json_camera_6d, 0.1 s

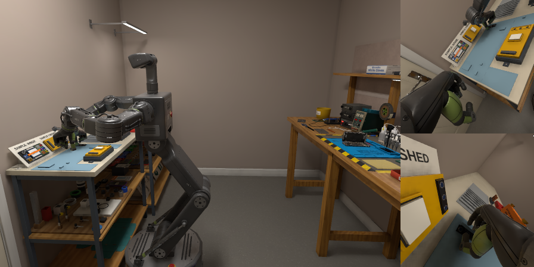R -838 75 1735, 0 88 48, -6 -48 88, 10, tips 17 29 107, 18 65 107, 6 43 74, -9 40 65, -21 39 59. L -639 84 1218, 1 97 26, 83 14 -54, 19, tips 17 -23 107, 17 -71 108, 6 -43 74, -10 -41 66, -21 -40 59. Base. Camera 518, -1 -97 -25
{"right": {"position": [-0.838, 0.075, 1.735], "rotation": [-0.998, 0.024, -0.053, -0.058, -0.481, 0.875], "gripper": 0.010, "thumb": [0.017, 0.029, 0.107], "index": [0.018, 0.065, 0.107], "middle": [0.006, 0.043, 0.074], "ring": [-0.009, 0.040, 0.065], "little": [-0.021, 0.039, 0.059]}, "left": {"position": [-0.639, 0.084, 1.218], "rotation": [0.553, -0.217, 0.805, 0.833, 0.135, -0.536], "gripper": 0.019, "thumb": [0.017, -0.023, 0.107], "index": [0.017, -0.071, 0.108], "middle": [0.006, -0.043, 0.074], "ring": [-0.010, -0.041, 0.066], "little": [-0.021, -0.040, 0.059]}, "base": [0.000, 0.000, 0.000]}

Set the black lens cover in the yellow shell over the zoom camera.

{"right": {"position": [-0.837, 0.077, 1.736], "rotation": [-0.998, 0.023, -0.052, -0.057, -0.480, 0.876], "gripper": 0.010, "thumb": [0.017, 0.029, 0.106], "index": [0.018, 0.065, 0.107], "middle": [0.006, 0.043, 0.074], "ring": [-0.009, 0.040, 0.065], "little": [-0.021, 0.039, 0.059]}, "left": {"position": [-0.639, 0.084, 1.219], "rotation": [0.553, -0.218, 0.804, 0.833, 0.135, -0.536], "gripper": 0.019, "thumb": [0.017, -0.022, 0.107], "index": [0.017, -0.071, 0.108], "middle": [0.006, -0.043, 0.074], "ring": [-0.010, -0.041, 0.066], "little": [-0.021, -0.040, 0.059]}, "base": [0.000, 0.000, 0.000]}
